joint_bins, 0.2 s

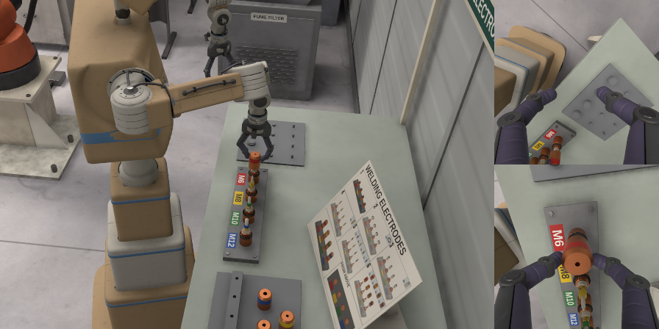R joints 93 -11 -121 73 -61 11 -158, 376 -27 123, 0 0 -100, 91 -42 0, 31, tips 0 -23 145, 0 24 146. L joints 112 46 -119 128 -71 4 15, 309 299 221, 0 0 -100, 89 45 0, 49, tips 0 33 146, 0 -33 147. Torso joints 656. Base. Camera 69 -1307 1245, 16 73 -66, 98 -18 4

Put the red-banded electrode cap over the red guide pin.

127 127 127 126 129 128 127 31 128 128 128 128 128 128 128 128 128 128 128 128 128 100 128 128 128 128 128 128 128 128 128 128
